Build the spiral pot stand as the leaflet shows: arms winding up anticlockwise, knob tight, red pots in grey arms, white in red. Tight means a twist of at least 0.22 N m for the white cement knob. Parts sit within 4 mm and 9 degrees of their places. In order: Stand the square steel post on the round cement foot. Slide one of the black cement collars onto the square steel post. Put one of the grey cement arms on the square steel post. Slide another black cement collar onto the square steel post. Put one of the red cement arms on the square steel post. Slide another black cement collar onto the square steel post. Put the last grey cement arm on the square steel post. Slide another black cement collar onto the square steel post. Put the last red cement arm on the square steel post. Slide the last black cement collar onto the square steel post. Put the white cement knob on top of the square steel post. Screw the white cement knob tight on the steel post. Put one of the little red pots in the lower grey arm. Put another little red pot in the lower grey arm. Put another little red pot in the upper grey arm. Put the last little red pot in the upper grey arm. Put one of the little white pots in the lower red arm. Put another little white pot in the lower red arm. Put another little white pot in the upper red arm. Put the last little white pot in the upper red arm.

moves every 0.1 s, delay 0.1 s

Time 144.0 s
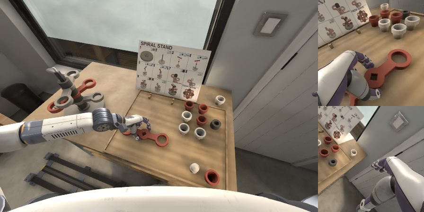C552 R611560294500600500498500600096t515488623i521606624m504606625r487607622l472604602e637568215 L479641315535590476442500418058t515490625i524420625m507413625r490460566l479461559e374579273 E500552

Lt500496500i500505500
L499502499i500501500
Lt501495499i500503499m499503500
Lt501481497i499510498m499510499r500500498l500499498
Lt503469493i498517497m499517498r500500497l501500497
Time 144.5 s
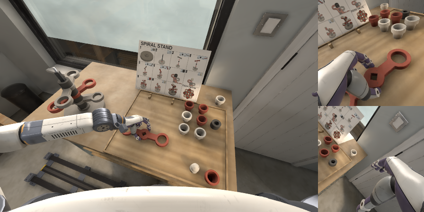C552 R611560294500600500498500600096t515488623i521606624m504606625r487607622l472604602e637568215 L479641315535590475442500418056t515487624i524421625m507412625r490460566l479461559e374579273 E500552

L499495500t503466491i498519496m499518497
L499481500t503465490i498524495r500500497l501499497
L498465503t504465490i498525495m500511498r500500497l500500498e494480503
L496454506l500500498
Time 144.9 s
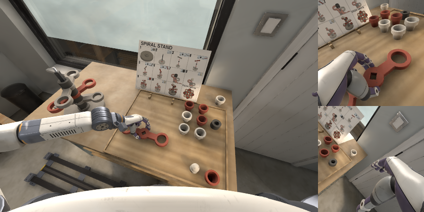C552 R611560294500600500498500600096t515488623i521606624m504606625r487607622l472604602e637568215 L478638314535590475442499418048t513484624i524421625m506420624r490460562l479460556e374578273 E500552

L488452514500501500500m500512498r500500497l500500498
L479456523500502500500
L471460533500502500500
L468462536500502500500t506465490r500499498l500499498
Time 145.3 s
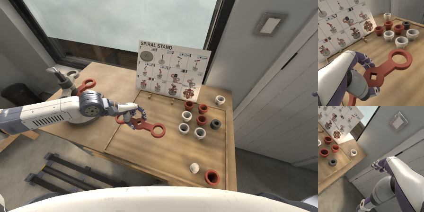C552 R611560294500600500498500600096t515488623i521606624m504606625r487607622l472604602e637568215 L473621321534591475441499419048t513484624i525421625m507421625r491460559l479460553e370568273 E500552

L468462538500502500500
L468463537500503500500
L468463537r499499499l500499499
L467463537500502500500
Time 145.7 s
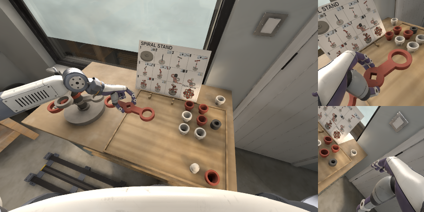C552 R611560294500600500498500600096t515488623i521606624m504606625r487607622l472604602e637568215 L460607334533591474439499421048t513484624i525421625m507421625r491459558l479459552e369562272 E500552

L468464536500502500500
L468464536500502500500t507464490r500499499
L468463537500502500500
L467464536500502500500
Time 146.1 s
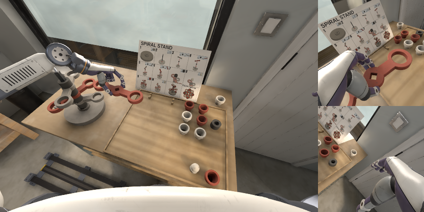C552 R611560294500600500498500600096t515488623i521606624m504606625r487607622l472604602e637568215 L446592350533591473437500423048t515484624i525421625m507421625r490458557l478459551e371558276 E500552

L464465533500503500500e510487517
L459466530500503500500e510487516
L454468524500503500500e508487512
L450471518500503500500e507487511
